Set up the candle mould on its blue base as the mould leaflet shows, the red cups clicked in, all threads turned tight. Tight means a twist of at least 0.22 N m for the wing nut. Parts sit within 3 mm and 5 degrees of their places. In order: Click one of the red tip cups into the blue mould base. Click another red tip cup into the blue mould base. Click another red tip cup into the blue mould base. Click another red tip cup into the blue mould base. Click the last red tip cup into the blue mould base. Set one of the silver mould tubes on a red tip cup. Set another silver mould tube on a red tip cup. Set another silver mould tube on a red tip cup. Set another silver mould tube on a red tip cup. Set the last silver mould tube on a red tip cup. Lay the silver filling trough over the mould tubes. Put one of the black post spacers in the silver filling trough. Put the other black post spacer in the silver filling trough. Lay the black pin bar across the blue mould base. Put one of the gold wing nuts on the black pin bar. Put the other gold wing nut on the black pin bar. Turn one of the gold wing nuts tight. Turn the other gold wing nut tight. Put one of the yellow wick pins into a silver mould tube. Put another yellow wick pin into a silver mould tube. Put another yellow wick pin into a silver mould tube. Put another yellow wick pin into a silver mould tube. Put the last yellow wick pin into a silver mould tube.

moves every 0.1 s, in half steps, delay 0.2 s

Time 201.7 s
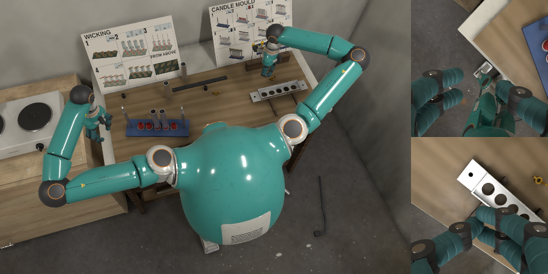C562 R567784480500600500553500585000t500496645i512505646m488504646e630718441 L403768402500600499552501585031t500524645i512477647m488476646e390727331

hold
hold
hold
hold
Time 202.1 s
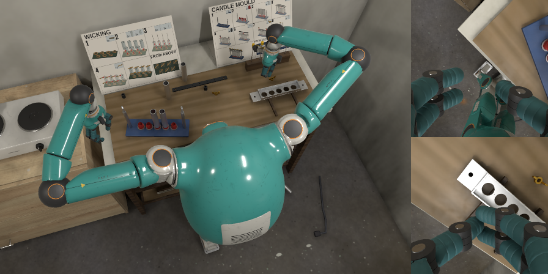C562 R567784480500600500553500585000t500496645i512505646m488504646e630718441 L403768402500600499552501585031t500524645i512477647m488476646e390727331

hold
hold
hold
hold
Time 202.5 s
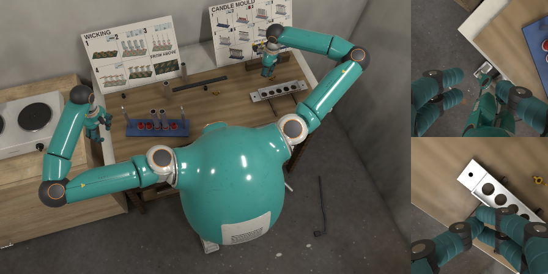C562 R567784480500600500553500585000t500496645i512505646m488504646e630718441 L403768402500600499552501585031t500524645i512477647m488476646e390727331

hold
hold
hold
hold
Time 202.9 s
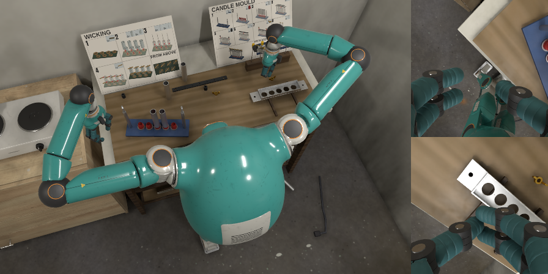C562 R567784480500600500553500585000t500496645i512505646m488504646e630718441 L403768402500600499552501585031t500524645i512477647m488476646e390727331

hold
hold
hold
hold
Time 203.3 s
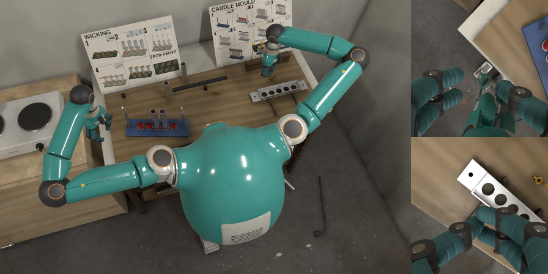C562 R567784480500600500553500585000t500496645i512505646m488504646e630718441 L403768402500600499552501585031t500524645i512477647m488476646e390727331

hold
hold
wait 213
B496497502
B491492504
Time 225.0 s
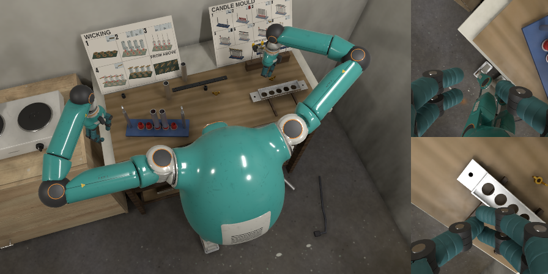C562 R567784480500600500553500585000t500496645i512505646m488504646e630718441 L403768402500600499552501585031t500524645i512477647m488476646e390727331

B485487507
B480482509
B475478511
B471475513
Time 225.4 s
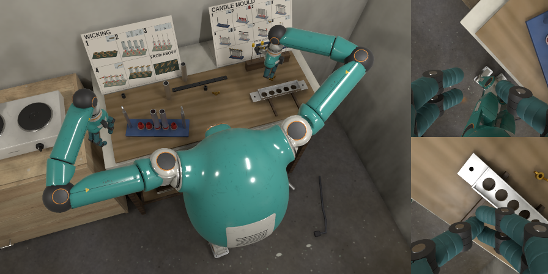C562 R570784477501600500552500586000t500496645i512505646m488504646e632718439 L407768397500600499551501586031t500524645i512477647m488476646e394727327

B467472515
B464468516
B461466517
B460464518
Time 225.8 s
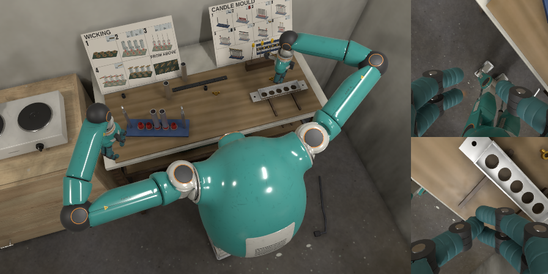C562 R579784470501600500548500588000t500496645i512505646m488504646e643718435 L420768383500600499547501588031t500524645i512477647m488476646e409727313

B458463519
B457462520
B457462520
B458462519
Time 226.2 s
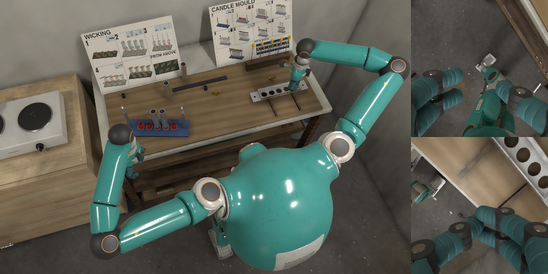C562 R594784460501600500543500590000t500496645i512505646m488504646e659718428 L440768364500600499542501591031t500524645i512477647m488476646e432727294

B459464518
B461465518
B464468517
B467471515
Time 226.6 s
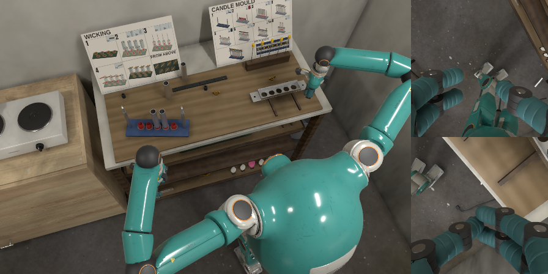C562 R609784450501600500538500592000t500496645i512505646m488504646e676718423 L461768346500600499537501593031t500524645i512477647m488476646e457727276

B470474513
B474477512
B479481510
B484486507
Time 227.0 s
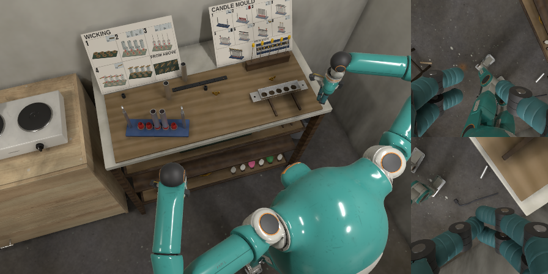C562 R621784444501600500534500594000t500496645i512505646m488504646e690718419 L478768333500600499533501594031t500524645i512477647m488476646e478727262

B489491505
B495496503
hold
hold
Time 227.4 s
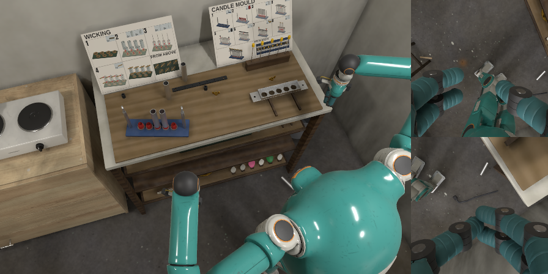C562 R627784441500600500532500595000t500496645i512505646m488504646e697718418 L486768327500600499531501595031t500524645i512477647m488476646e489727255

hold
hold
hold
hold
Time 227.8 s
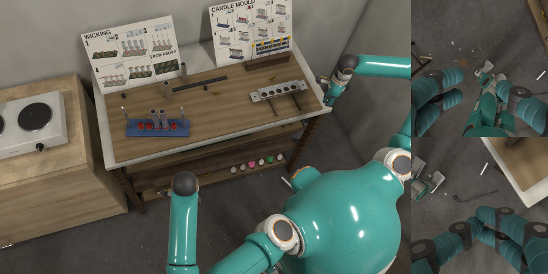C562 R626784442501600500532500595000t500496645i512505646m488504646e696718418 L485768327500600499531501595031t500524645i512477647m488476646e489727255

hold
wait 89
R500502502
R500506506502500500500
R499510512506502500500
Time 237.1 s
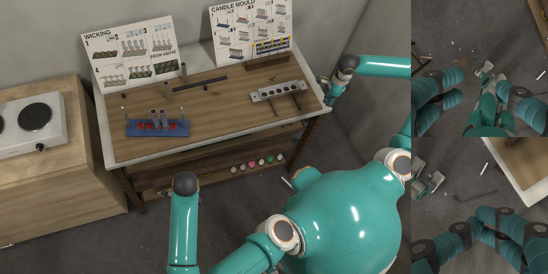C562 R626784441501600500532500595000t500496645i512505646m488504646e697718418 L485768327500600499531501595031t500524645i512477647m488476646e489727255

R499514518510504501500
R498520524512504501500
R498524530514502503500
R497526534516502503500
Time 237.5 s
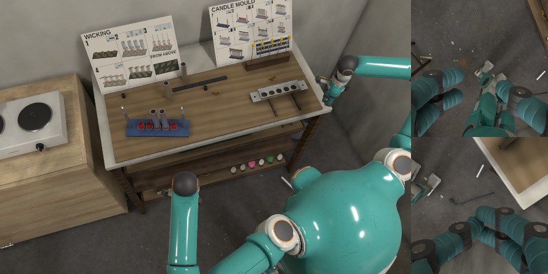C562 R626786444500600504533496594000t500496645i512505646m488504646e696719418 L485768327500600499531501595031t500524645i512477647m488476646e489727255

R497528538518504503500
R495532540520502504500
R495534542522500506500e503520510
R493534544523500508500e505522508
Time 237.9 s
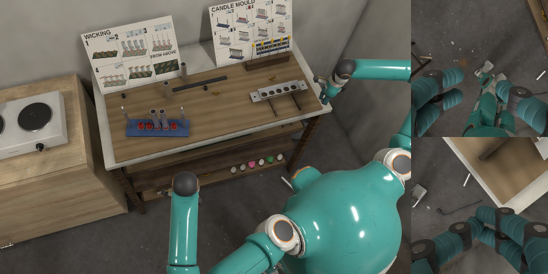C562 R625792452499599515535486593000t500496645i512505646m488504646e696721419 L485768327500600499531501595031t500524645i512477647m488476646e489727255

R490534545525498508500e504524506 Le498504502
R487534543527496510500
R483536539527492512500
R481540535525490512500
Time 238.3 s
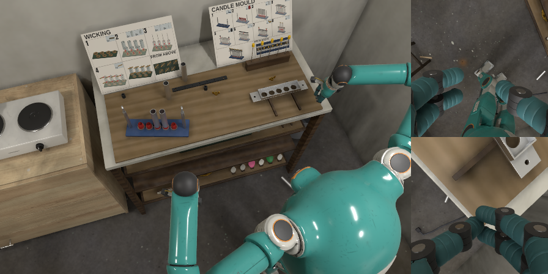C562 R624799461494595532536473589000t500496645i512505646m488504646e696725421 L485768327500600499531501595031t500524645i512477647m488476646e489728255

R478534530525486514500
R470528524525482516500
R460510521527476520500
R450486518530466522500
